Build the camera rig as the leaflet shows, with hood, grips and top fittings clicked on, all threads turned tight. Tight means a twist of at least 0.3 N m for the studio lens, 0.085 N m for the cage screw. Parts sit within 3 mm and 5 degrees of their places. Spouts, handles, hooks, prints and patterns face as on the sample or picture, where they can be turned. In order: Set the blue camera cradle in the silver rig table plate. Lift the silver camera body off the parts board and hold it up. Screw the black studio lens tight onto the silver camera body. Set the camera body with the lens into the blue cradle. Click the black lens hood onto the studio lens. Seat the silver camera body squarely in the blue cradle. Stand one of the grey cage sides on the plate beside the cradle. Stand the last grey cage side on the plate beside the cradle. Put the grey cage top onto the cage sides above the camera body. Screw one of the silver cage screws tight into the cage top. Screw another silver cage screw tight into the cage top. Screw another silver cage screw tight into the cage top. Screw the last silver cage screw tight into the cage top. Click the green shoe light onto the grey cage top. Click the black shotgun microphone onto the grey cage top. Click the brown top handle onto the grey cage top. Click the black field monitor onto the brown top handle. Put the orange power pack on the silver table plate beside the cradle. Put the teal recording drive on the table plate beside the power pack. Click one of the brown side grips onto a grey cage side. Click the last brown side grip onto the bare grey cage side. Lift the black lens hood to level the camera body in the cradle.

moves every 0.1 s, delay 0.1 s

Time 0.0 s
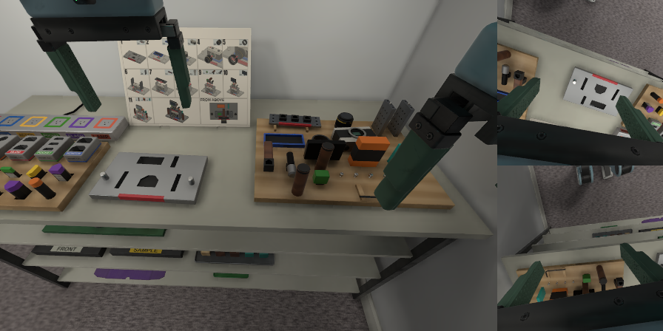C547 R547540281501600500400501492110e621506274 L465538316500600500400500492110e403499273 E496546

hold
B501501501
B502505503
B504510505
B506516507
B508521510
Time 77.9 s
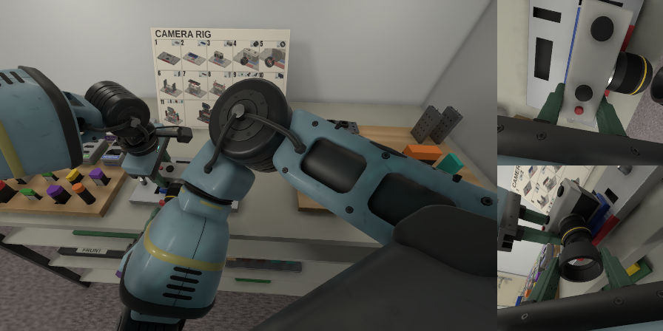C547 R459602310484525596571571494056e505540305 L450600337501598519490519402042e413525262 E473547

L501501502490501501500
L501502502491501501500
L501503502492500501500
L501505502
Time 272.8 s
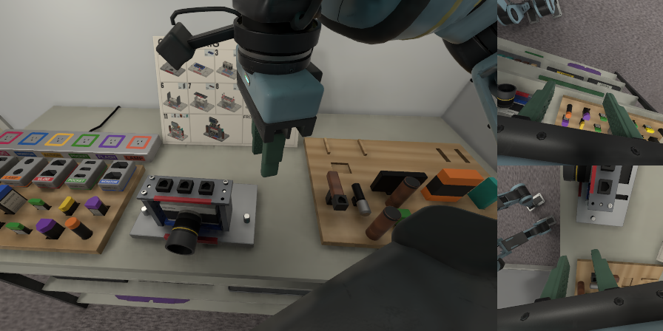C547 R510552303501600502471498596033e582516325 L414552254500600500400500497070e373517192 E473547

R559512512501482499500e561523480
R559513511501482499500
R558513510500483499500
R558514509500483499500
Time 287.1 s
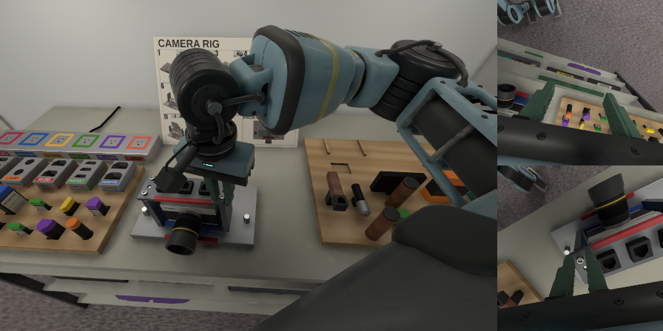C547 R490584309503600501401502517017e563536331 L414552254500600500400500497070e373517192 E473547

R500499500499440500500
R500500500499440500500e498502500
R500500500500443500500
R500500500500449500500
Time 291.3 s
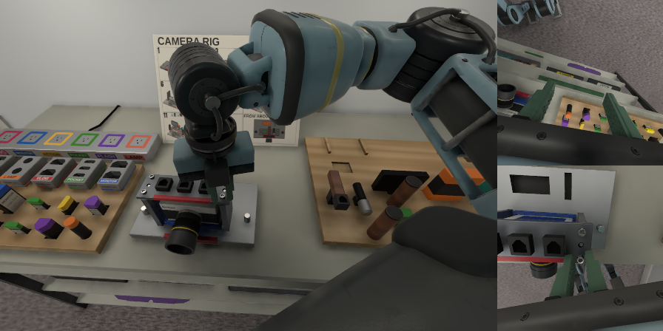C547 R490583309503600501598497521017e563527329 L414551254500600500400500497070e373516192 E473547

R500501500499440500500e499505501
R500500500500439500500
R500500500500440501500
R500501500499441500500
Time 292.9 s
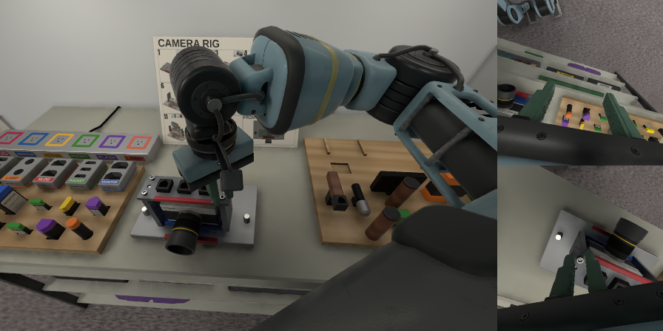C547 R490584309503600500419502442017e562538331 L414553254500600500400500497070e373517192 E473547

R500500500500453500500
R500500500500473500500
R500500500500490500500
hold
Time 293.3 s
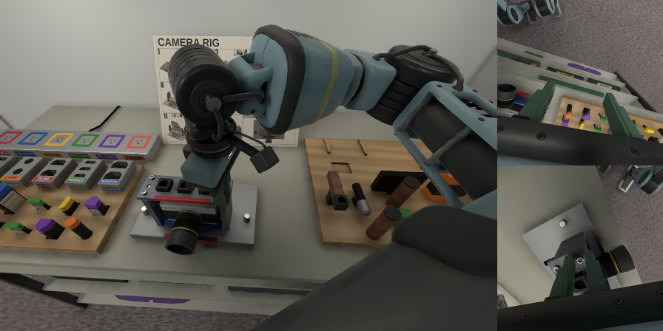C547 R490583309503600501471502404017e562538331 L414552254500600500400500497070e373516192 E473547

hold
R500500500500520500483
R500500500500540500500
R500500500500552500500
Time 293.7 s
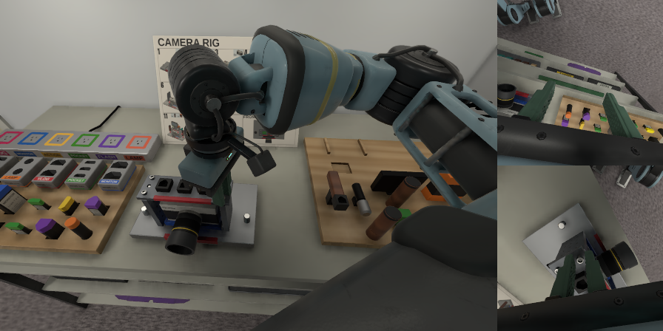C547 R490583309503600501454502411010e562538331 L414552254500600500400500497070e373516192 E473547

R500500500501557500500e502494500
R500500500501559499500
R500500500500559499500
R500500500500560500500
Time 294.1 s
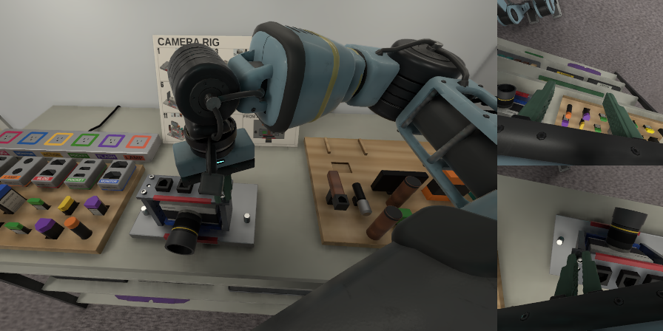C547 R490583309503600501403503475008e562536331 L414551254500600500400500497070e373516192 E473547

R500500500501560500500e500493499
R500500500501561499500
R500500500501560499500
R500500500501560499500
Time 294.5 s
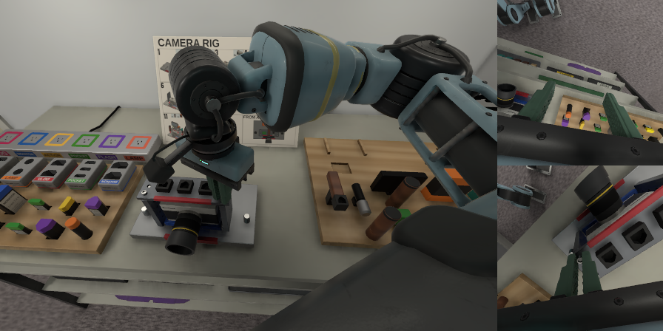C547 R490583309503600500420502560008e563534331 L414552254500600500400500497070e373516192 E473547

R500500500501559500500e500492499
R500500500501559500500
R500500500500560500500
R500500500500561499500
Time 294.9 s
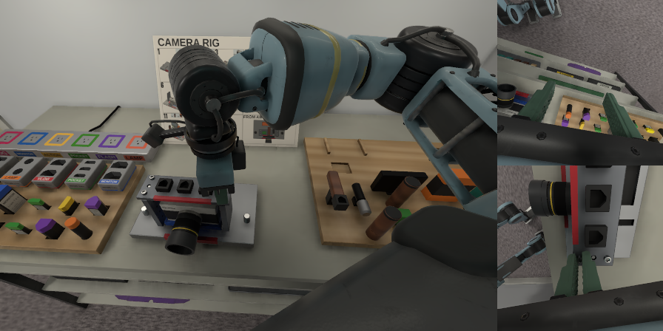C547 R490583309503600501484500599008e563532330 L414552254500600500400500497070e373516192 E473547

R500500500501560499500
R500500500501560499500e500491499
R500500500501559500500
R500500500501560500500
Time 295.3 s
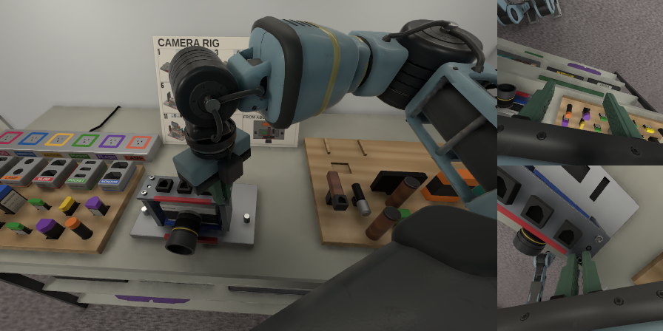C547 R490584309503600500567498574008e563530330 L414552254500600500400500497070e373516192 E473547

R500500499501560499500
R500500499500560499500e499490498
R500500500500559500500
R499500500500554500500
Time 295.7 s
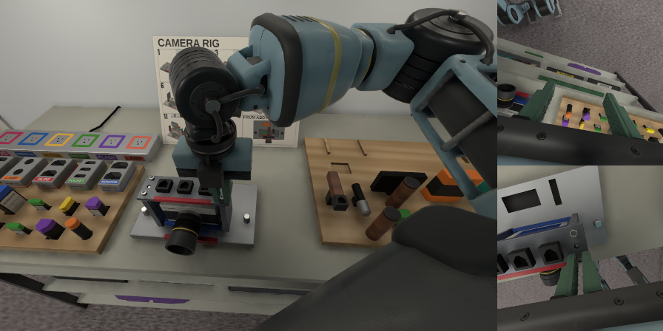C547 R490584309503600501600497494008e563527330 L414552254500600500400500497070e373517192 E473547

R499500499500543499500
R499500499500509499500
R499500500500473500510
R500500500499451500509
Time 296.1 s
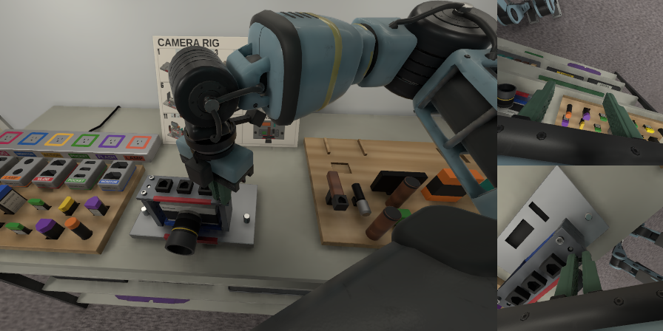C547 R490584309503600501587497450009e563525329 L414552254500600500400500497070e373516192 E473547

R500500500499443500500e500505501
R500500500499440501500
R500500500500440501500
R501500500500440501500
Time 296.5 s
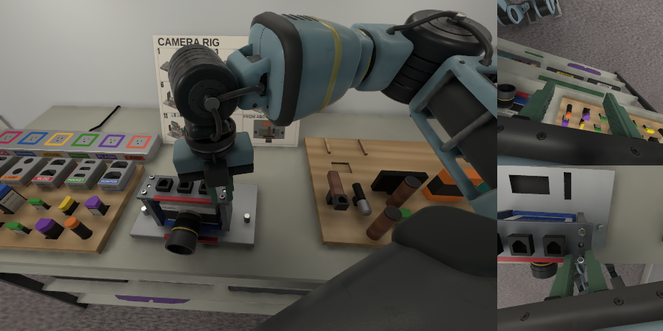C547 R490583309503600500595497531017e563527330 L414552254500600500400500497070e373516192 E473547

R500500500499440500500e500504501
R500500500499440500500
R500499500500440500500
R500500501500440501500
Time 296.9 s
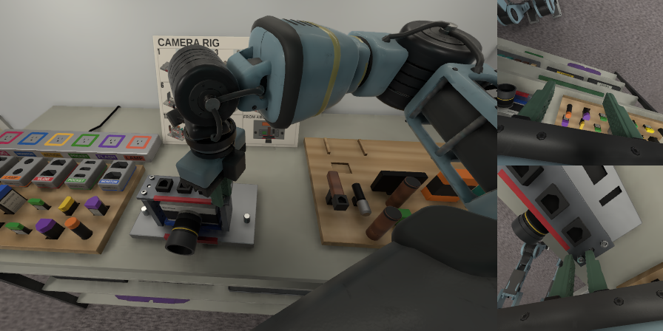C547 R490583309503600500546498589017e563530330 L414552254500600500400500497070e373516192 E473547

R500500500499440501500e499504500
R500500500499440500500
R500500500500441500500
R500501500499440500500
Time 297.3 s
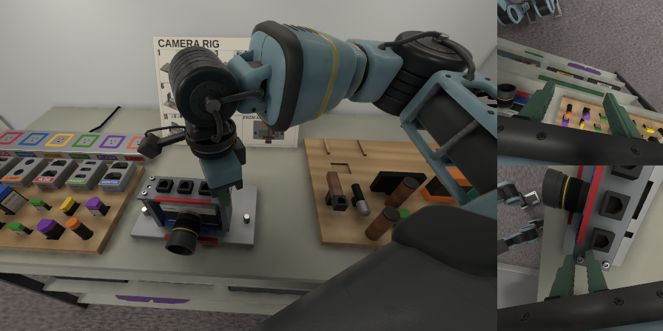C547 R490584309503600501460501592017e562533331 L414552255500600500400500497070e373517192 E473547

R500500500499439500500e501504501
R500500500499440501500
R501500500499441501500
R500499501500440500500e499502500
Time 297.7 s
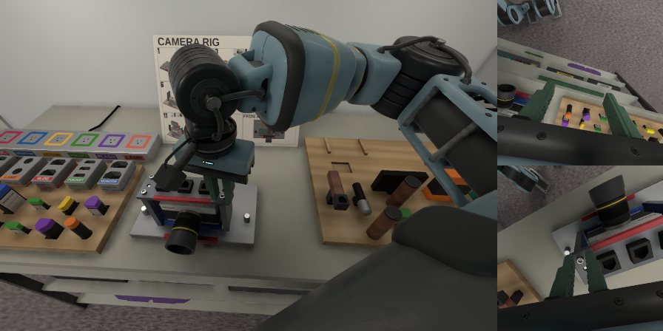C547 R490583309503600500401503515017e562535331 L414552254500600500400500497070e373516192 E473547

R500500500500440500500
R500500500499441500500
R500501500499441500500
R500500500499445500500e499501500
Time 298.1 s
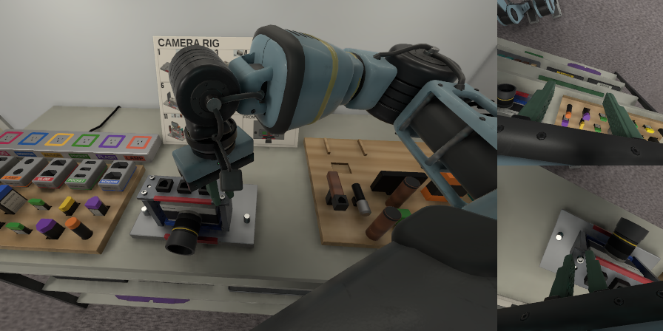C547 R490583309503600500418503442017e562537331 L414552254500600500400500497070e373517192 E473547

R500500500500453500500
R500500501500472501500
R500500500500490500500
hold
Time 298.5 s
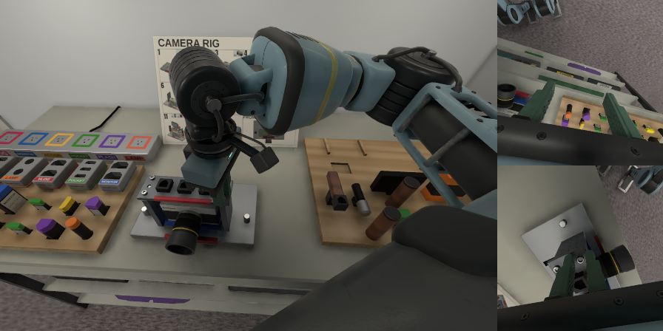C547 R490584309503600500471501404017e562538331 L414552254500600500400500497070e373517192 E473547

R500500500500500500500
hold
R500500500500504500483
R500500500500519500500
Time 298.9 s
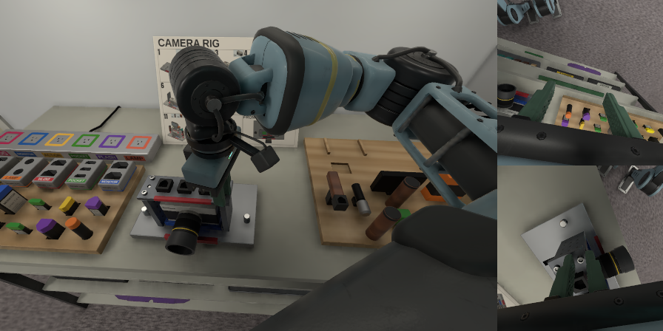C547 R490584309503600501471501404017e562538331 L414552254500600500400500497070e373517192 E473547

R500500500500537500500
R500500500501551500500
R500500500501557499500e500494500
R500500500500559499500
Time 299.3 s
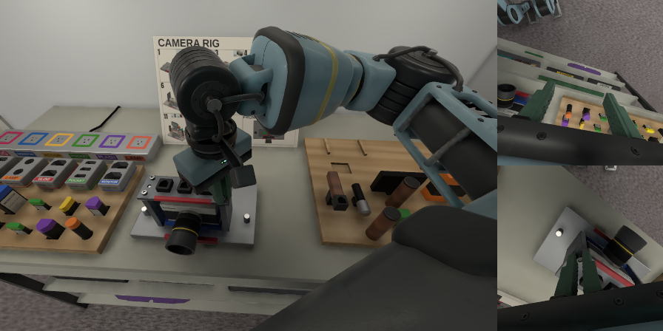C547 R490584309503600501423503436009e562538331 L414552254500600500400500497070e373517192 E473547

R500500500500560500500
R500500500501560500500
R500500500501560499500e499492499
R500500500501561499500
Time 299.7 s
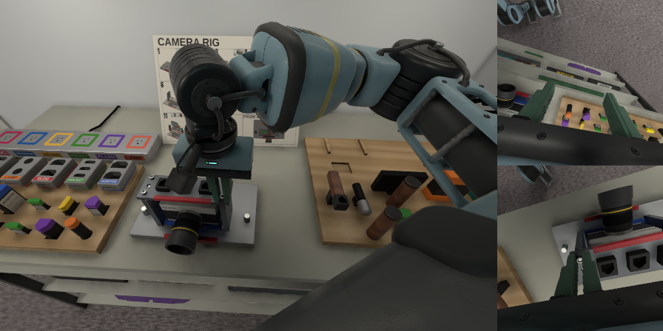C547 R490583309503600500402503519009e563536331 L414552254500600500400500497070e373516192 E473547

R500500500501560499500
R500500500500560499500
R500500500500560500500e500493499
R500500500501560500500
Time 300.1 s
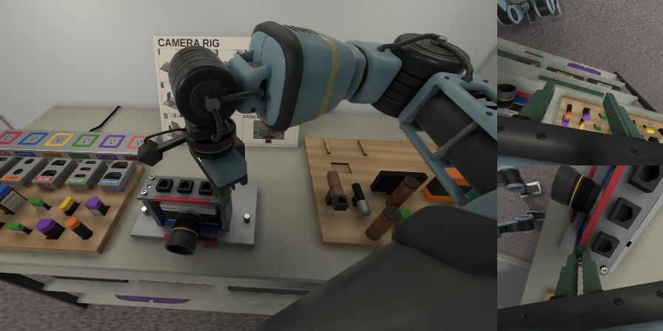C547 R490584309503600500444502583009e562534331 L414552254500600500400500497070e373517192 E473547

R500500500501560499500
R500500500500560499500
R500500500501560499500
R500500499501559499500e500492500
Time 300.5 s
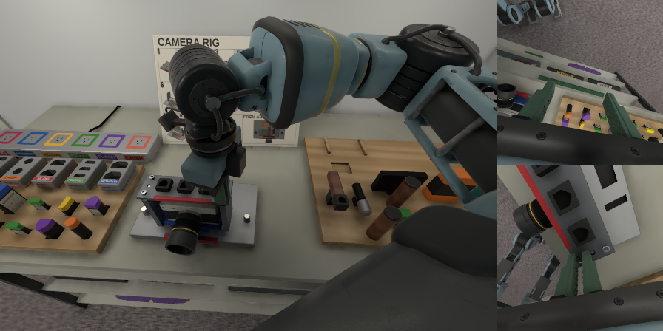C547 R490583309503600500540499592009e563531330 L414552254500600500400500497070e373516192 E473547

R500500499501559499500
R500500500501560500500
R500500500501560500500e502493499
R500500500500559499500
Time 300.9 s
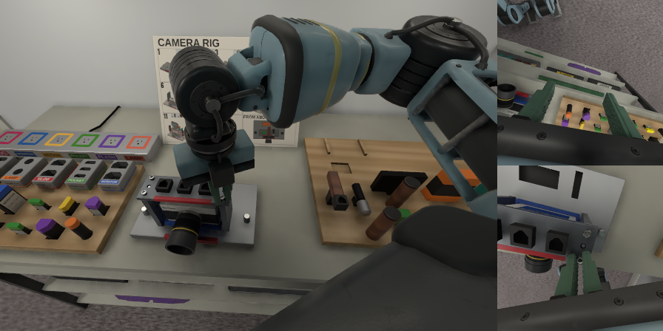C547 R490584309503600501596497527009e563529330 L414552254500600500400500497070e373516192 E473547

R500500499500558499500
R499500499500555499500e499490498
R499500499500543500500
R499500500500509500500
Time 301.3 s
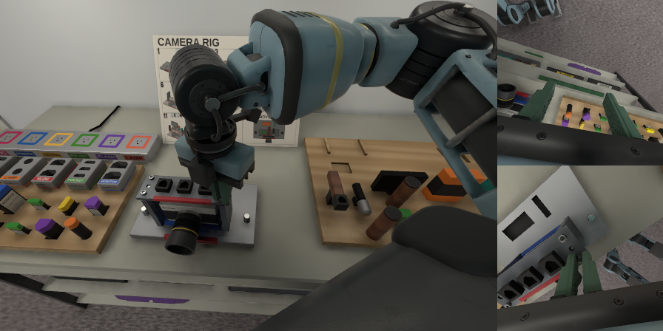C547 R490583309503600500585497448009e563525329 L414552254500600500400500497070e373516192 E473547

R499500500500473500510
R499500500499451500509
R500500500499442500500
R500500500499440501500e501506501
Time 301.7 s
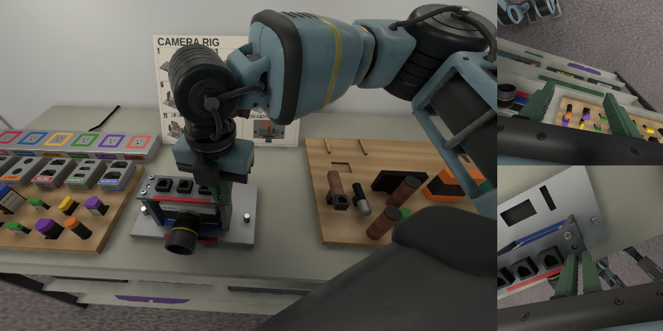C547 R490583309504600500599497486009e563526329 L414551254500600500400500497070e373516192 E473547

R500500499499439501500
R500500499499439501500
R500500500500440500500
R500500501500440500500e500505501
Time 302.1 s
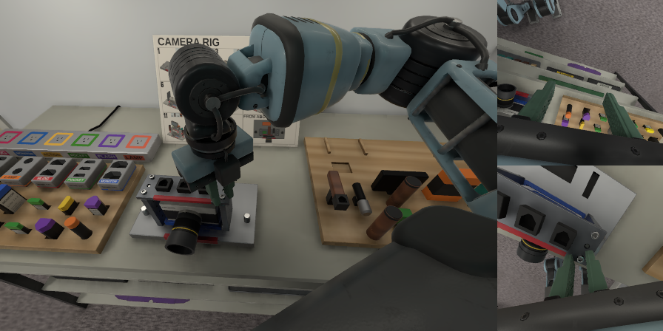C547 R490583309503600500580497560018e563529330 L414551254500600500400500497070e373516192 E473547

R500500500499440500500
R500499500499440501500
R500500500499439501500e499504500
R500500501499440500500
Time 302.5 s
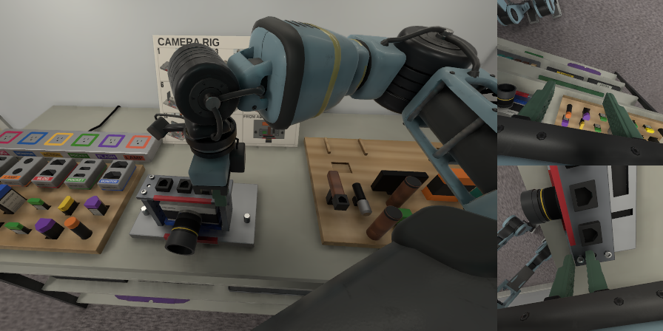C547 R490583309503600500503499600018e563532330 L414551254500600500400500497070e373516192 E473547

R500500501499441500500
R500501500499440501500
R500500500499440501500e501505501
R500500500500441501500
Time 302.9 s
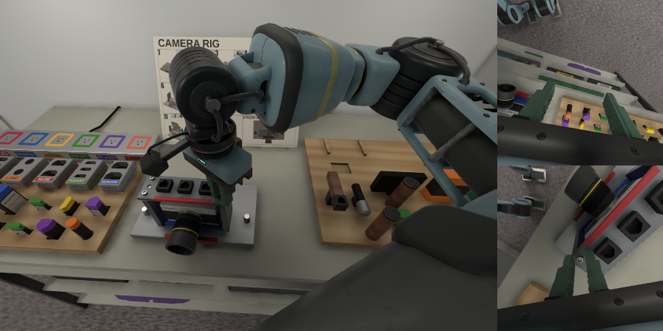C547 R490584309503600500417502556018e562535331 L414552254500600500400500497070e373517192 E473547

R500500500500440500500
R500499500500440500500e499502500
R500500500499441500500
R500500500499440500500
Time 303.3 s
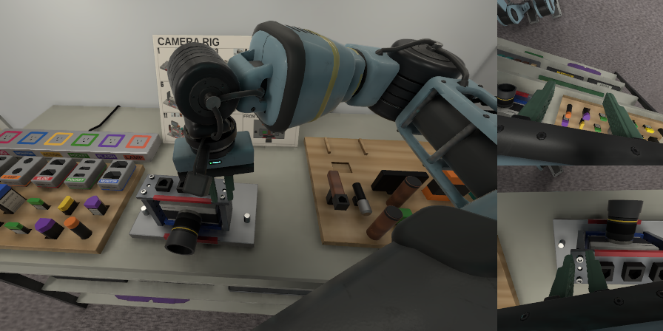C547 R490583309503600501404503471018e562536331 L414551254500600500400500497070e373516192 E473547

R500501500499441500500e499504500
R500500500499445501500
R500500500499453501500
R501500500500473500500
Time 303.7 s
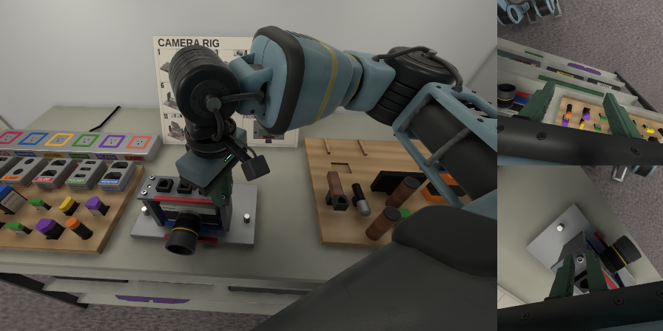C547 R490583309503600500457501410018e562538331 L414552254500600500400500497070e373516192 E473547

hold
hold
R500500500500500500500
hold
hold
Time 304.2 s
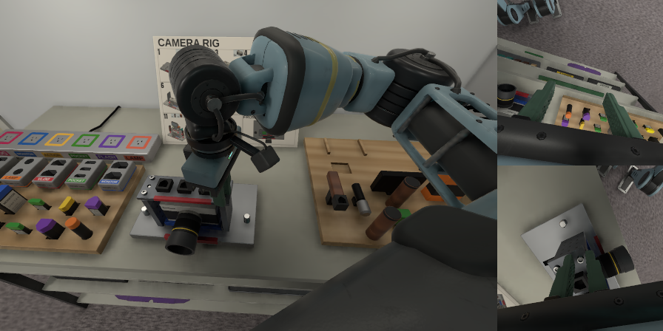C547 R490583309503600500472501404018e562539331 L414552254500600500400500497070e373517192 E473547

R500500500500519500483
R500500500500539500500e502494500
R500500500501551499500
R500500500501557499500
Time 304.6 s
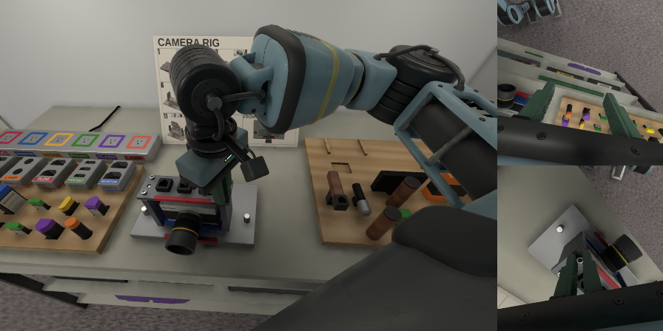C547 R490583309503600500439502421009e562538331 L414552254500600500400500497070e373516192 E473547

R500500500501560500500
R500500500501560500500
R500500500500560499500e502495500
R500500500500559499500
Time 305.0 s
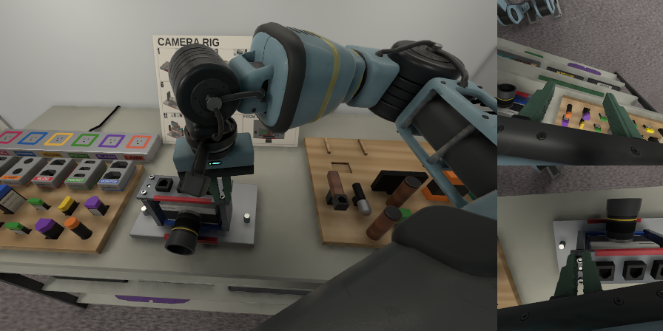C547 R490583309503600500400503497009e562536331 L414552254500600500400500497070e373516192 E473547

R500500500501559499500
R500500500501560499500e499492499
R500500500501561499500
R500500500501560500500
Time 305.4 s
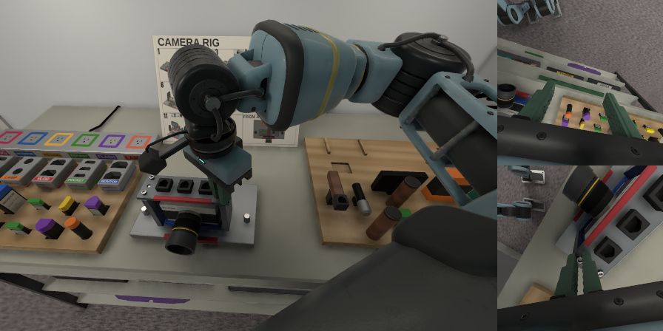C547 R490583309503600500435502576009e562534331 L414552254500600500400500497070e373517192 E473547

R500500500501560500500
R500500500500560499500
R500500500500560499500e500491499
R500500500501560499500
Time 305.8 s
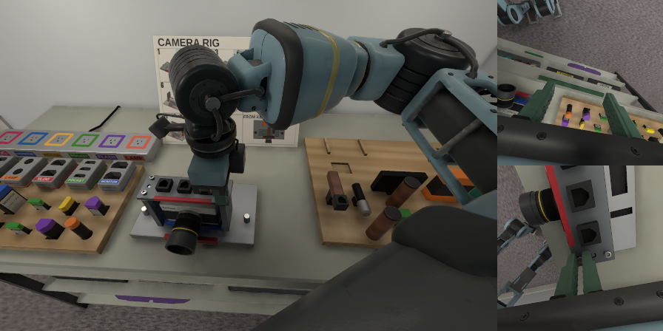C547 R490583309503600500518500598009e563532330 L414552254500600500400500497070e373516192 E473547

R500500499501560499500
R500500499501560499500
R500500500501560499500
R500500500501560500500e500490498
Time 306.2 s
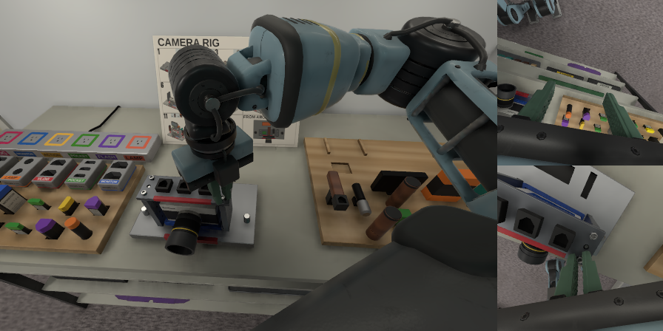C547 R490583309503600500588497548009e563529330 L414552254500600500400500497070e373516192 E473547

R500500499501559500500
R500500499500559499500
R500500499500555499500
R499500500500544499500
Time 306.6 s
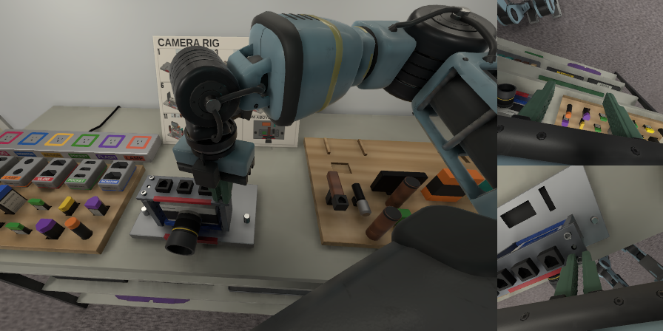C547 R490584309503600500596497473009e563526329 L414552254500600500400500497070e373516192 E473547

R499500500500513500500
R499500500500481500510
R499500500499458500508e501503501
R500500500499446501500
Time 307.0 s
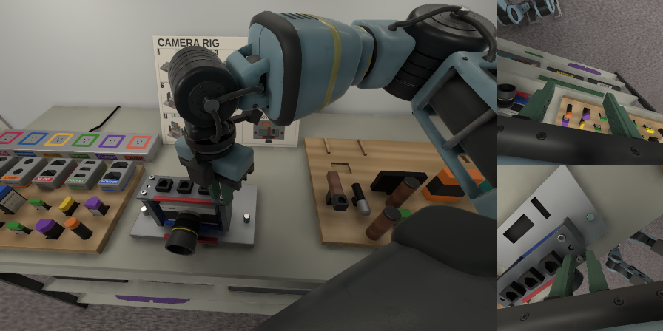C547 R490584309504600501591497459019e563526329 L414552254500600500400500497070e373516192 E473547

R501499500499443501500
R501500500500442501500
R500500500500441500500e499506501
R500500500500442500500
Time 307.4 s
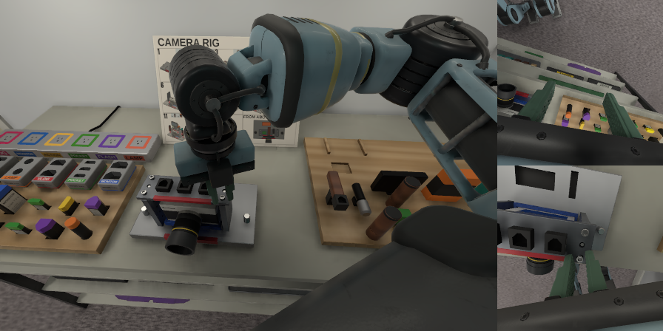C547 R490583309503600500591497542017e563529330 L414552254500600500400500497070e373516192 E473547

R500500500499442500500
R500500501499442501500e501506501
R500500501499442501500
R500500500499442500500e501503501
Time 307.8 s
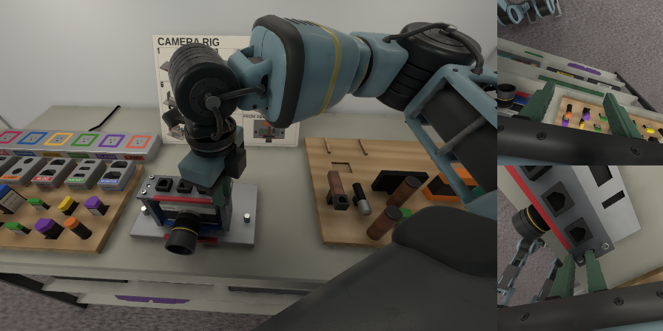C547 R490583309503600500528499596017e563530330 L414551254500600500400500497070e373516192 E473547

R500500500500442500500
R500500500500442501500
R500500500499441501500
R500500500499443500500e499502500
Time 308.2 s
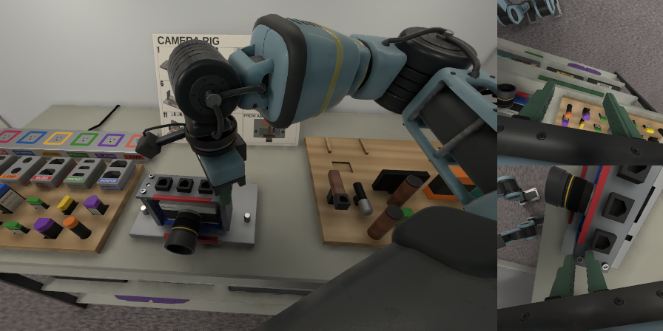C547 R490582309503600501445501584017e563532330 L415551254500600500400500497070e373516192 E473547

R500500500499451500500
R500500500500463500500
R500501500500479500500
hold
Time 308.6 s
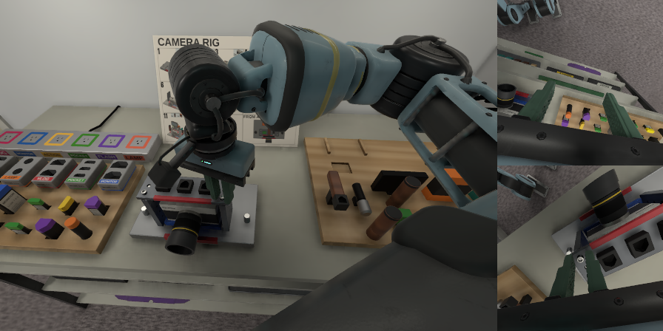C547 R490583309503600501406503533017e562535331 L414552254500600500400500497070e373516192 E473547

R500500500
R500500500500500500500
hold
R500500500500503500483
R500500500500516500500
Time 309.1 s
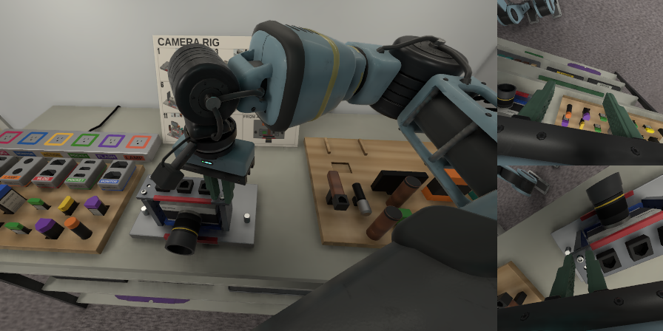C547 R490583309503600501405503531017e562535331 L414552254500600500400500497070e373516192 E473547

R500500500501531500500
R500501500501545500500
R501501500501554500500e501493499
R501501500501559500500
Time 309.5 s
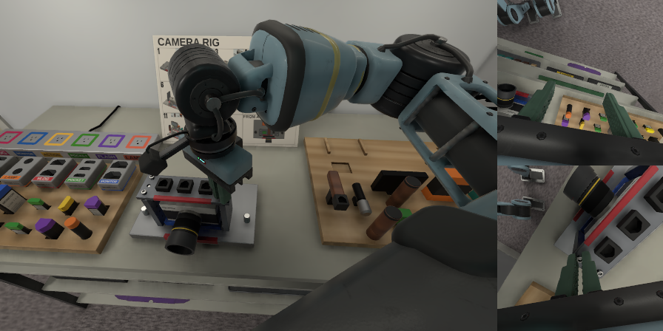C547 R490583309503600501432501574008e562534331 L414552254500600500400500497070e373516192 E473547

R500501500501561500500
R500501500500560500500
R500501500500559500500e502494500
R500501500501560500500
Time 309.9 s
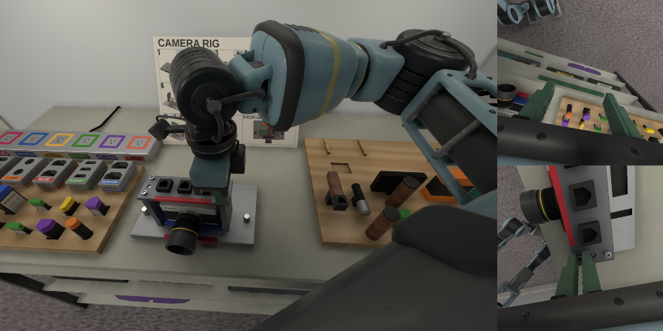C547 R490584309503600501515499599008e563533330 L414552254500600500400500497070e373516192 E473547

R500501500501561500500
R500501500500560500500
R500501500500557500500e500494499
R500500500500477500500 L500500500
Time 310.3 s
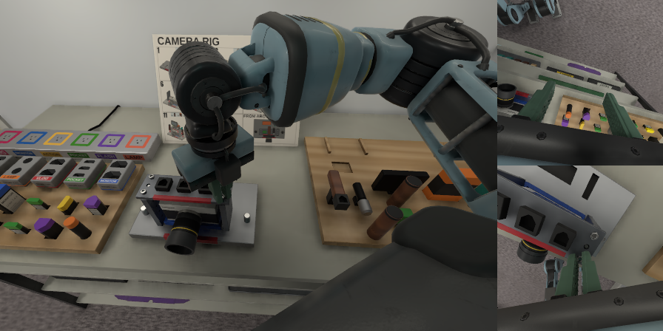C547 R490582309502600501586497552008e563529330 L414551254500600500400500497070e373516192 E473547

hold
hold
hold
hold
